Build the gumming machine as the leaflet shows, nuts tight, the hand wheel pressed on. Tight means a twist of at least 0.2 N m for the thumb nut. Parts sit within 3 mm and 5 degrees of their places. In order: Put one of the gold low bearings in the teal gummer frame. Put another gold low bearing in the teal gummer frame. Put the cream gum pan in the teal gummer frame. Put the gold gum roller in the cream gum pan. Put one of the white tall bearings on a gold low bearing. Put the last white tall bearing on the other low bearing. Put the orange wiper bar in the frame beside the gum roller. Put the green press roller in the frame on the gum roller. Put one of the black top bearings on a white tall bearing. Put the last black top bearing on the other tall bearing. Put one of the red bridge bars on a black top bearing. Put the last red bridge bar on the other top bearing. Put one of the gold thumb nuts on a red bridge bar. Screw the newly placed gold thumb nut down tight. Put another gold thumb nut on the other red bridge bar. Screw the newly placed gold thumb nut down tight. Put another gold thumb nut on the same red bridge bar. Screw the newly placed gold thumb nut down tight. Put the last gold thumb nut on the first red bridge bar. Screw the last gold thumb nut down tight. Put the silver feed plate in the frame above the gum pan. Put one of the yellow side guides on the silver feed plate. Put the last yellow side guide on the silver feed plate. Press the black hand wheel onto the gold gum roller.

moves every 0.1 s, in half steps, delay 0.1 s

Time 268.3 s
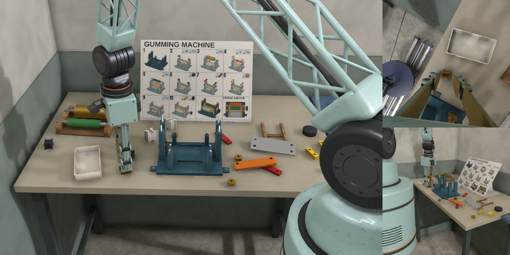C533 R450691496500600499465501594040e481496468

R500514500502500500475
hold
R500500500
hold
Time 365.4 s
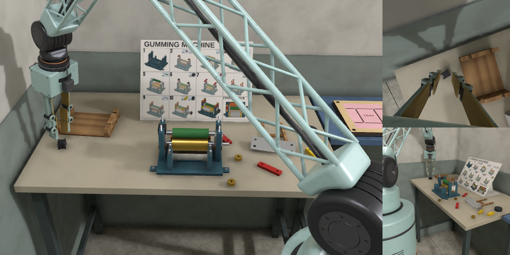C533 R393682528488599507553500585040e475528461

R498502500493568491500
R498500500491570493500
R498502500490564495500
R498502498492552495500
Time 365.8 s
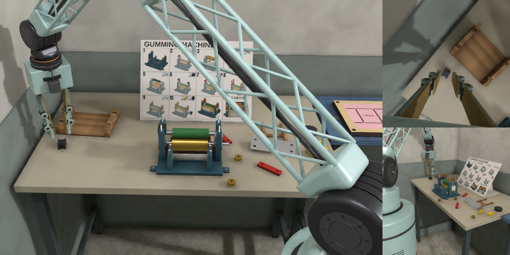C533 R392682528497600504589500546040e471533462

R498500498494536498500
R498500500498520500500
hold
hold
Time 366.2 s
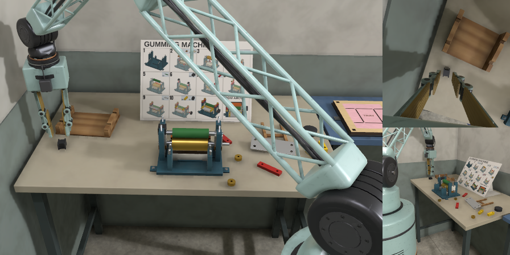C533 R392683528500600501598500518040e470537464

R500500500500500500500
hold
hold
R500506500
R500510500
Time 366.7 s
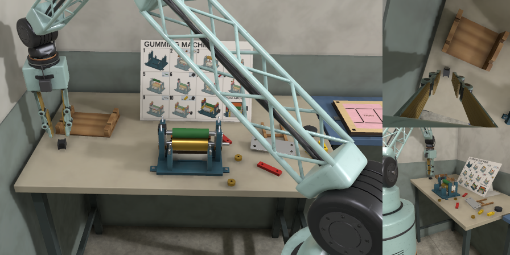C533 R392682528500600501598500517040e470536464

R500524500
R502534502
R502542502498500500500
R502538500
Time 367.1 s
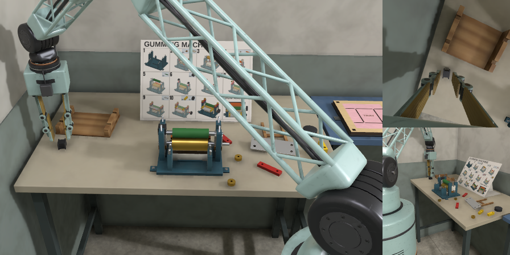C533 R392687528500600501598500518040e469539465

R500526500
R500514500500502502475
hold
hold
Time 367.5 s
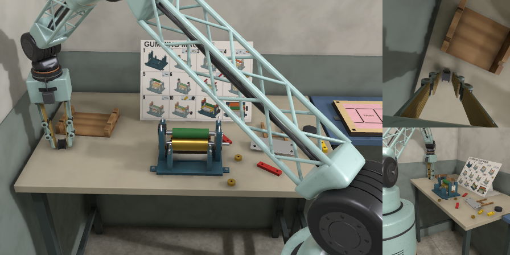C533 R392693528500600499599500517040e468543467

hold
hold
hold
hold
R506494501
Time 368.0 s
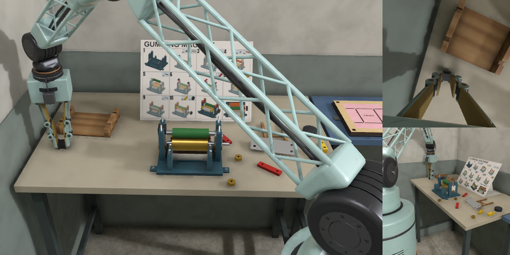C533 R392694528500600499599500517024e468542467

R516486499
R543464496500502500500
R571442492
R597416492500504498500
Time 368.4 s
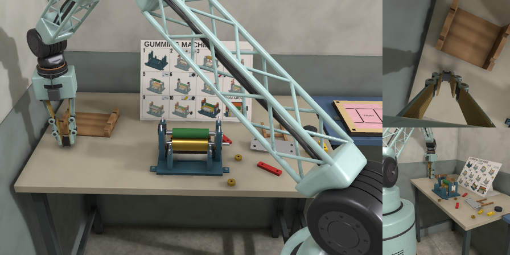C533 R399688528499600500599501516024e471537466

R611404489498504498500
R621400488496504496500
R625398489497506494500
R627410489497506494500
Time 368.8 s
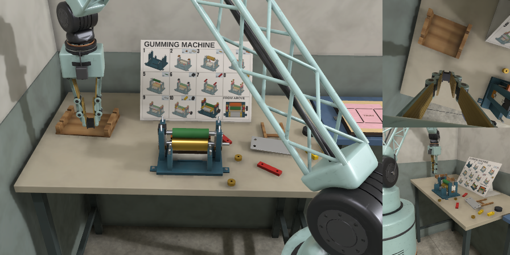C533 R424667525497600502599503513024e490514460

R628428487497506494500
R627456489497506494500
R627476489497504494500
R625490489497504494500
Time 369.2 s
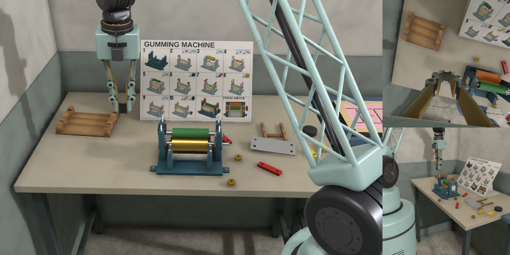C533 R452654522498600501600502508024e511496452

R626498487497506494500
R627502489499506494500
R629500489498504496500
R627500489498504496500
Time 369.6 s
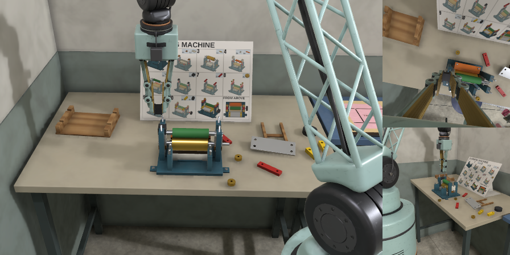C533 R480653520498600501600502504024e527487449

R627500489499506494500
R625500489499506494500
R621500488499506494500
R605502491
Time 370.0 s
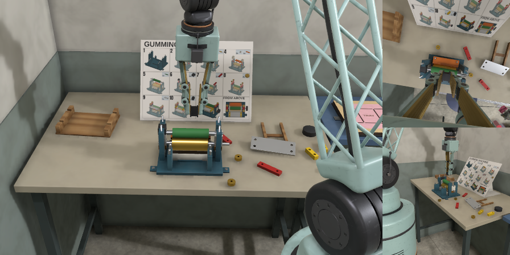C533 R508653517498600500600502500024e542481446

R585506493499504494500
R552520496
R526536498
R508538501
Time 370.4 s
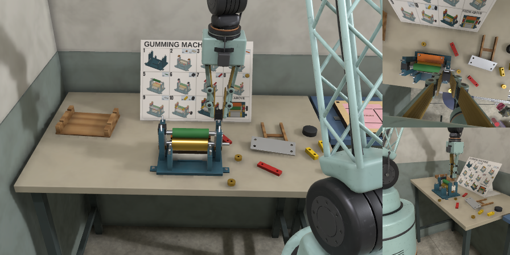C533 R524656515499600500600501498024e551479445

R502532502
R498520500
R498510500
R500502500
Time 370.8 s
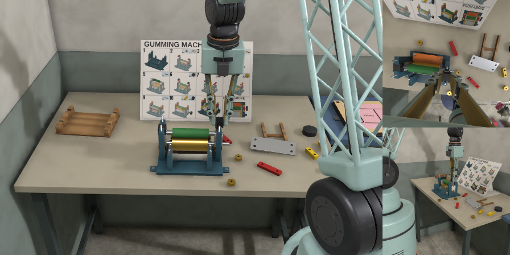C533 R524662515501600499600499498024e548482450

R502502500
hold
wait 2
R498502500
R498504498
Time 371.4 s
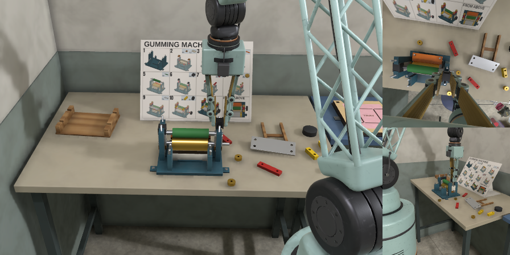C533 R524663515500600500600500498024e548482451

R500506498
R502506500
hold
R500502504
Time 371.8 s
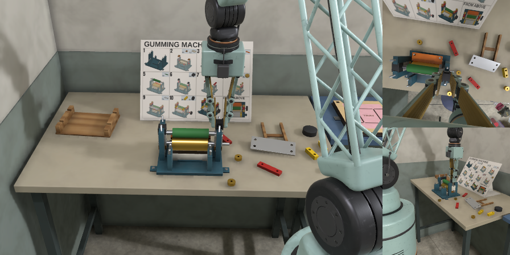C533 R524664515500600500600500498024e548483451

R500502504
R500504504
R500504500
R500504498
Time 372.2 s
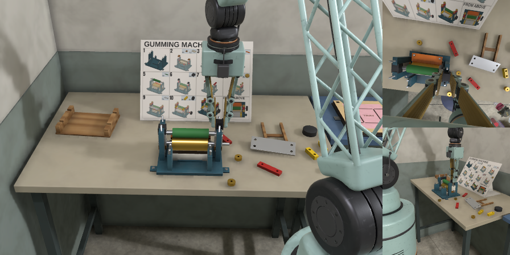C533 R524664516500600499600500498024e548483452

hold
hold
hold
R500504500
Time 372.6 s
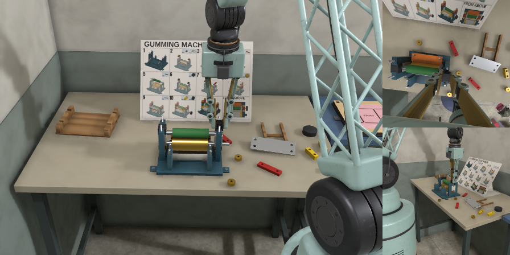C533 R524665515500600500600500498024e548483452

R500510500
R500518500
R500522500
R500518500
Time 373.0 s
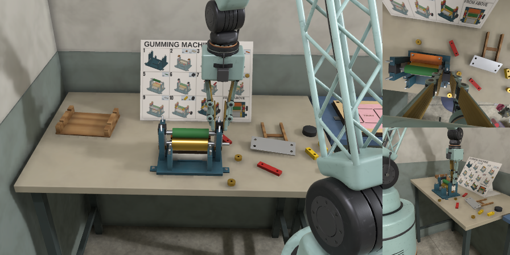C533 R524667515500600500600500498024e547484454

R500510500500500500510
R500504500500500500507
hold
hold
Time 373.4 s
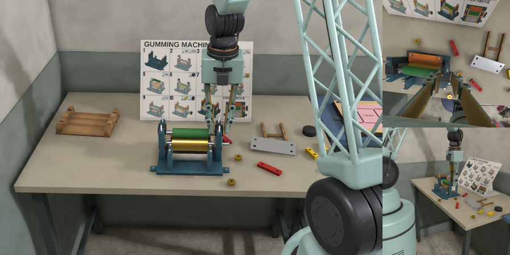C533 R524670515500600500600500498034e546486456

hold
R500494500
R500484500
R500460498500496500500
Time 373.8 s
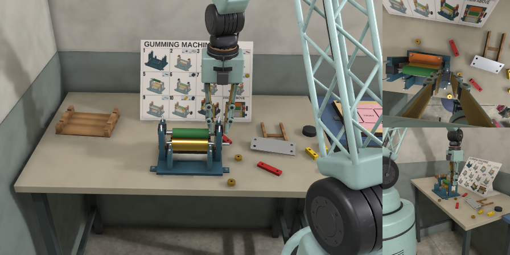C533 R524669515500600500600500498031e546485456

R501440494500490500500
R503430486500476500500
R506434480500460500500
R506454472498444500500
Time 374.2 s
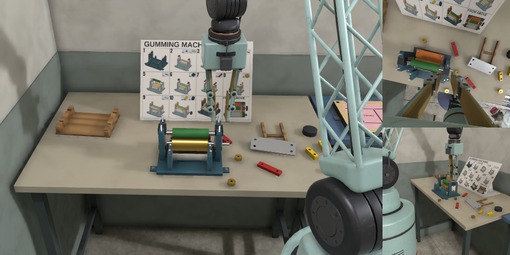C533 R525655514500600500599500512031e550480446

R507476468498436500500
R506492472498440500500
R506496476498452500500
R503502484498470500500
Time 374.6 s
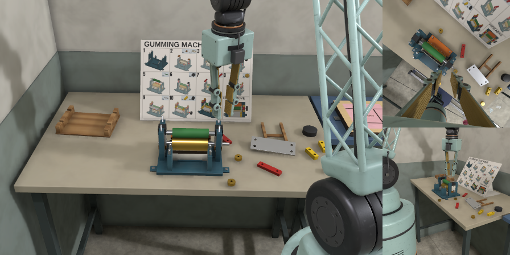C533 R526650507500600501584500554031e553475437

R501502492498486500500
hold
hold
R500500500500500500500
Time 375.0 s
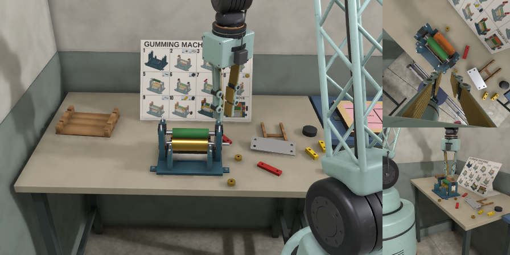C533 R526650506500600500578500562031e553475436

hold
B499500500
B492500500
B479500500
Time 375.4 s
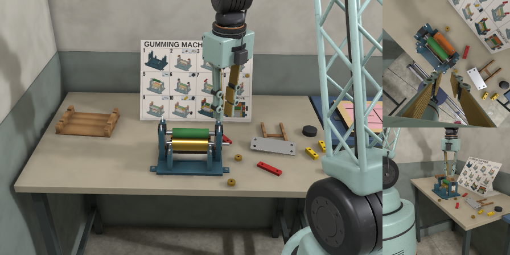C533 R527650506500600500578500563031e554475435

R504500500500500500500 B465500500
B454500500
B448500500
B448500500
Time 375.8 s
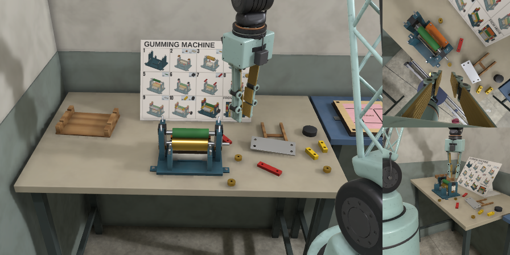C533 R543650505501600500578500563031e567475435

B453500500
B462500500
B475500500
B490500500
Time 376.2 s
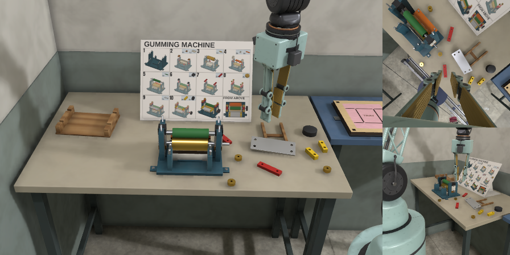C533 R563650505500600500578500563031e588475435

hold
hold
hold
hold
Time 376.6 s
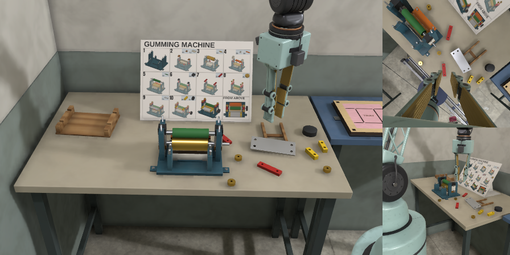C533 R564650505500600500578500563031e591475435

hold
R500504496500496500500
R503512490500490500503
R504530480500480500500
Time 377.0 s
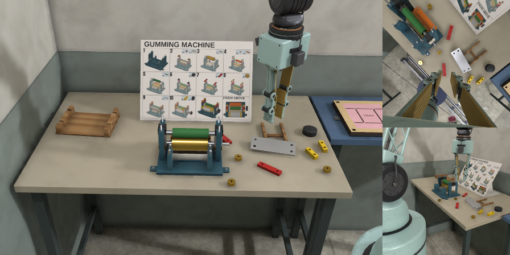C533 R564651504500600500576500564031e591475435

R506550472500472500500
R504570478500476500500
R503586486500484500500
R501594494
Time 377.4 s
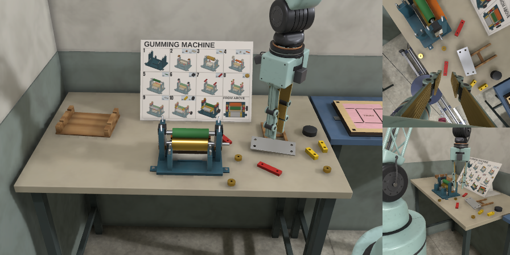C533 R565664500500600500564500577034e588477441

R500588498
R500574498
R500558500
R500534500
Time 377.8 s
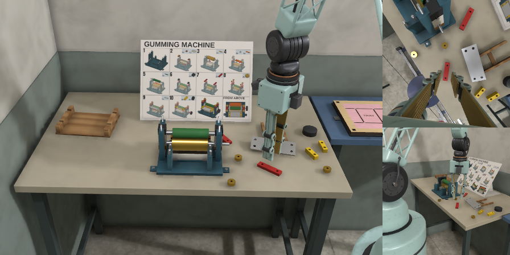C533 R565682499500600499563500578034e581487457

R500514500
hold
hold
R500500500
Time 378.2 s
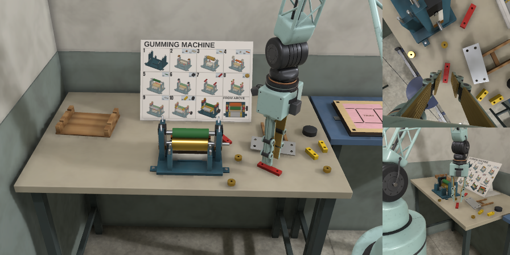C533 R565686499500600500563500578034e580490462

hold
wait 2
R502504500
R502508500
R500520500
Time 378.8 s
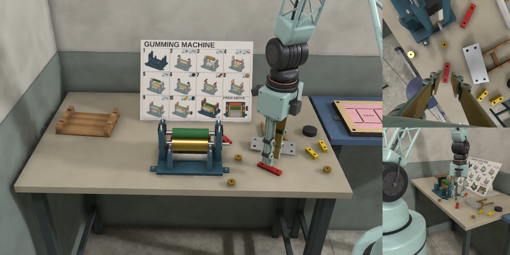C533 R565686499500600500563500578034e580490462

R500530500
R500536500
R500534500
R500522502
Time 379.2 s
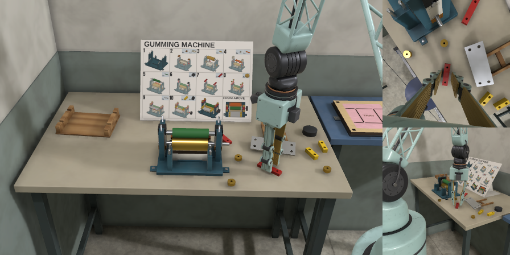C533 R565693499500600500563500578034e577495467

R500512500
hold
R500500500500500500476
hold
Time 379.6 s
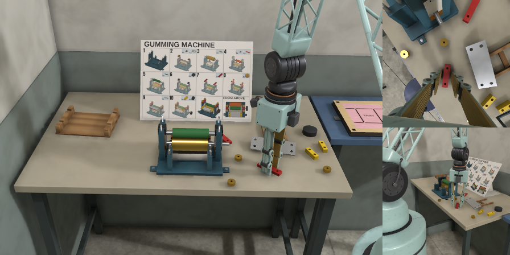C533 R565695499500600500563500578034e576497470

hold
hold
hold
hold
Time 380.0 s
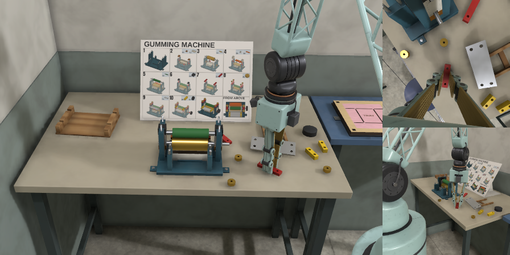C533 R565695499500600500563500578019e576497470

hold
R500494502
R499484506500502500500
R492462523500510500500
R484438547500518500500
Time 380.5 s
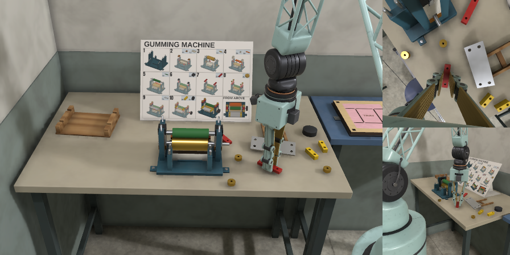C533 R565693500500600500564500577019e577496469

R468414572500534500500
R450400588500546500500
R431394578500554500500
R417396557502558500500
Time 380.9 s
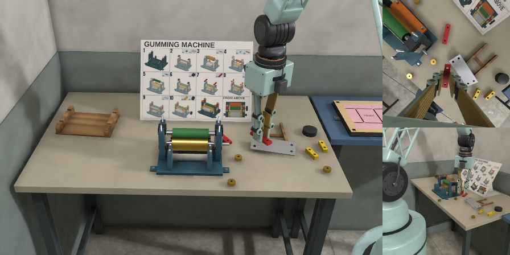C533 R556673516500600499583500555019e580489460

R401408526504558500500
R394426499502556502500
R400454477502548504500
R415478467500538504500
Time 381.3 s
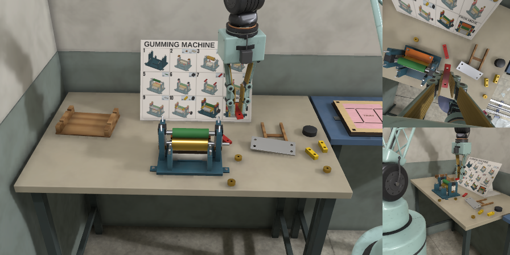C533 R535654520502600500599498515019e574485450

R442500471500526504500
R469512483498514504500
R489522493
R496528498
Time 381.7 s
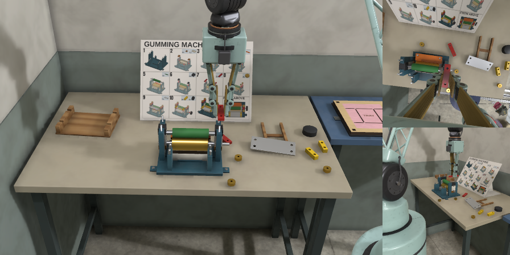C533 R525654515501600500600499498019e569484446

R500520500
R500510500
R500504498
hold
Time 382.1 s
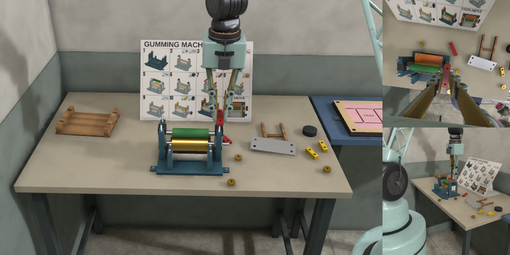C533 R524658515500600500600500498019e567486448

hold
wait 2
R500504500
R498508500
R496510500
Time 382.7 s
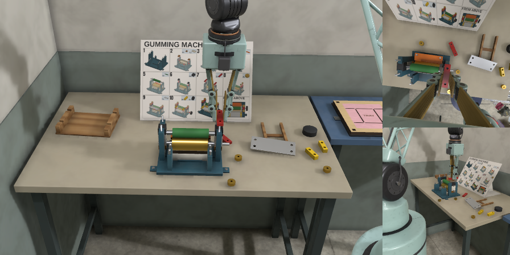C533 R524658515500600500600500498019e567486448

R498510500
R502510500
R502508500
R502508500
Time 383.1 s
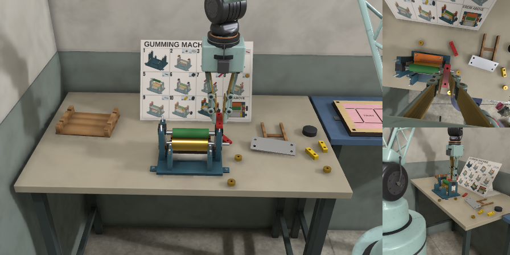C533 R524661515500600500600500498019e566487450

R500508500
R500508500
R500508500
R500510500
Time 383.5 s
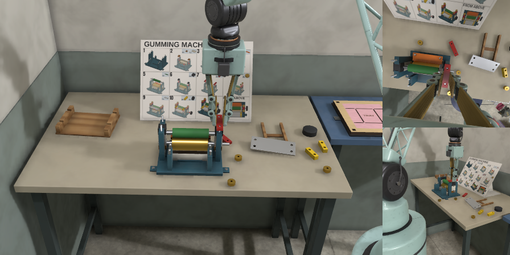C533 R524662515500600500600500498019e566488451

R500510500
R500508500
R500508500
R500508500
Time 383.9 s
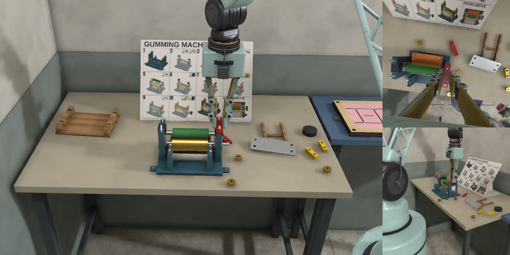C533 R524665515500600500600500498019e565489452

hold
hold
R500502500500500500510
R500502500500500500509
hold
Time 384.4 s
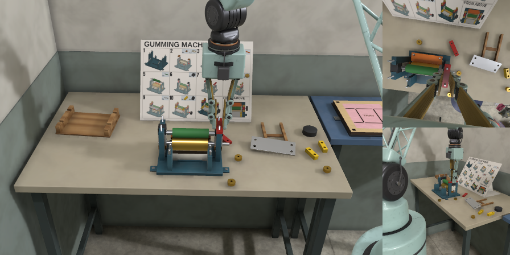C533 R524665515500600500600500498019e565489452

hold
R500498500
R500490500
R500478502500498500500
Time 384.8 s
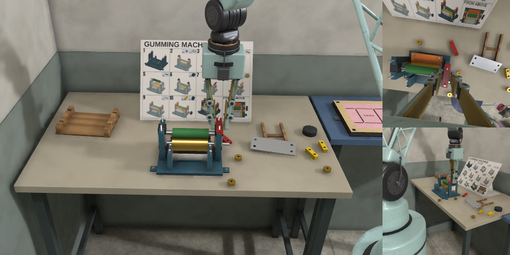C533 R524665515500600500600500498028e565489453

R501458508500494500500
R506450525500486500503
R514460551500470500500
R519480578500454500505
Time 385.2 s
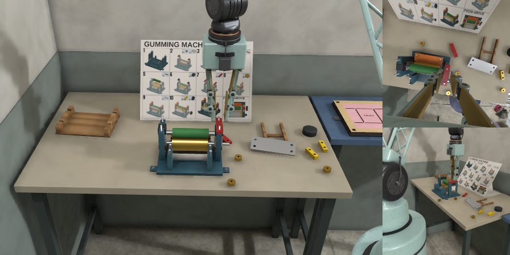C533 R525657517500600500600500504028e568487449

R524502592500444500500
R524522592500446498500
R518550574502458498500
R510572547504472500500
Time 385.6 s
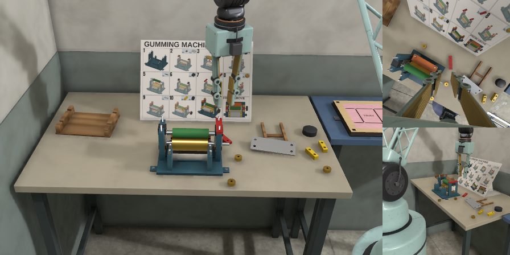C533 R530656536500600499591501541033e570492460

R506592523504486500500
R503600508
R500592500
R500568498
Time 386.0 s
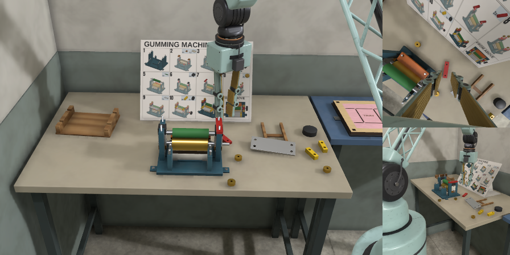C533 R531675543500600498585501553033e566503473

R502542498
R502520498
hold
hold
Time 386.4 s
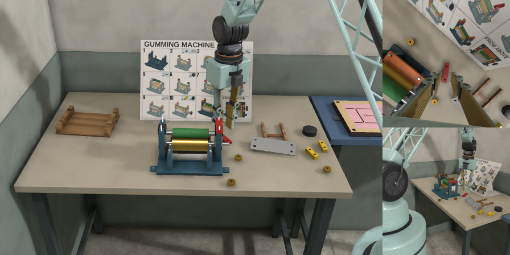C533 R531685542500600500585500553033e563508478

hold
R500504500
R500510500
R498520500
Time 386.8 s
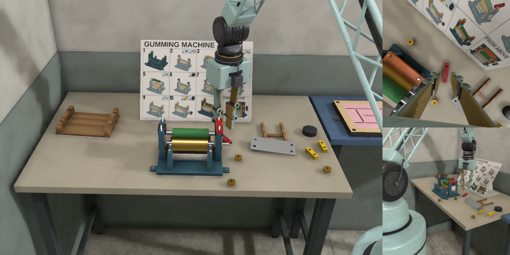C533 R531686542500600500585500552033e563508478

R498530500
R498538500
R500536500
R500522498
